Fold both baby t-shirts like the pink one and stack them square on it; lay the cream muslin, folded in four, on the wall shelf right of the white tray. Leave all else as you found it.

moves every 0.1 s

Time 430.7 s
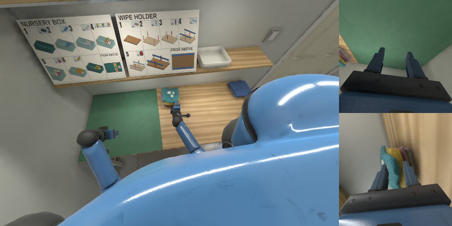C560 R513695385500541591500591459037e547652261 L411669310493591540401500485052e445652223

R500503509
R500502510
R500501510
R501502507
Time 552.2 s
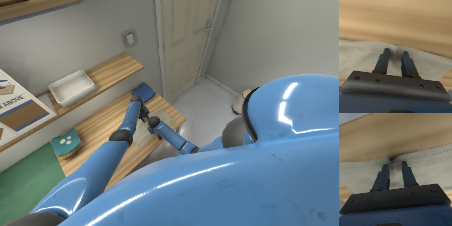C560 R469713331489598514422500437032e538652272 L450713355511599487578500563032e444627288

L500503499499500500500
L500503499
R501502500499500500493 L500503499500500500494
hold
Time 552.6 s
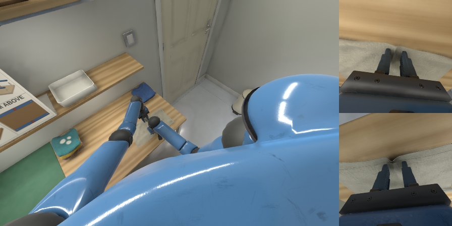C560 R469713331489598514422500437032e538652272 L450713355510599487578500563026e444627288

R500503500
L500503498499500500500
hold
hold
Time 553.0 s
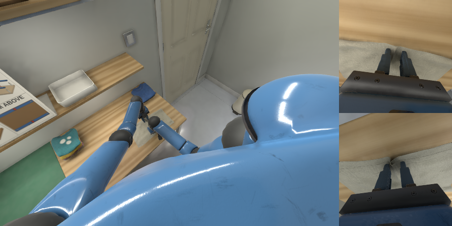C560 R469713331489598513422500437025e538652273 L450713355510599487578500563026e444627288

R500502500500500500494 L500503499499500500493
hold
R500503500
L500503499500500500504
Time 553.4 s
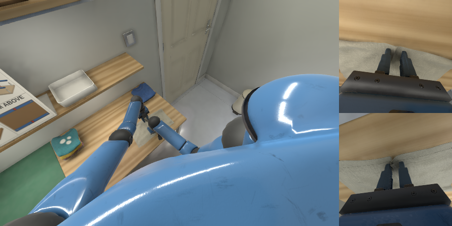C560 R469713331489598514422500437020e538652273 L450713355510599487578500563026e444626288

hold
L499503498
R501502500500500500494 L499503498499500500494
hold
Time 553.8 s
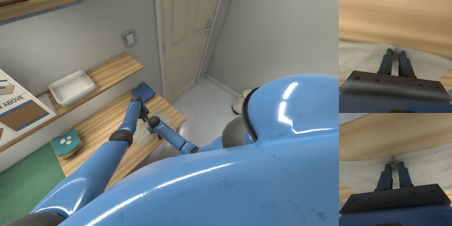C560 R469713331488598514422500437020e538652272 L450713355510599487578500562020e444627288

R500503500
hold
hold
hold
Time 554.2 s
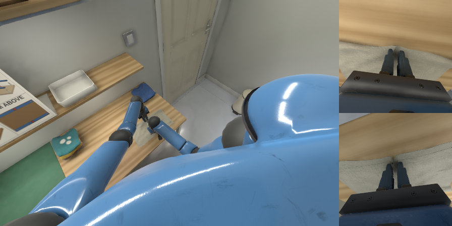C560 R469713331488598514422500437014e538652272 L450713355510599487578500562015e444626288

R500503500500500499495 L500504499499500500495
hold
L499504498
R501503500 L499503498
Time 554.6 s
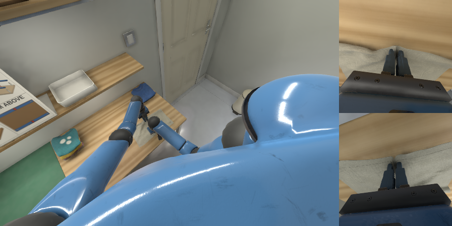C560 R469713331489598514422500437009e538652273 L450713355510599487578500562010e444626289

R501503500499501500497 L499503498500500500495
hold
R500503500500500500503 L500503499499500500504
hold
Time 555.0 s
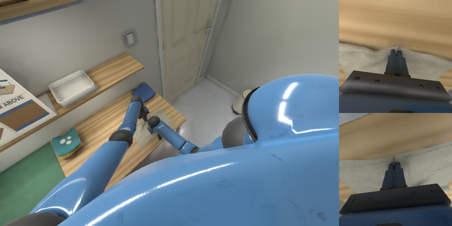C560 R470713331489598514422500438004e538652273 L450713355510599487578500562003e444626288

R501503500500500500495 L500503499499500500495
hold
hold
hold
